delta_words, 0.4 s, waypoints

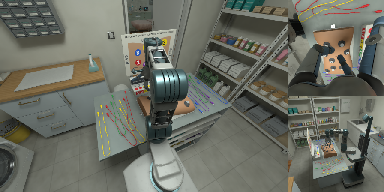R 37 447 524, 1 100 0, 49 0 87, 19, tips 0 -19 158, 124 0 138, 0 19 158, -124 0 138. Base. Camera 1570, 0 71 70, 100 0 0

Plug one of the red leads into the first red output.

R right 4 down 9 away 37 cw 29 close 1t500500500i500500500m500500500r500500500 B500500500
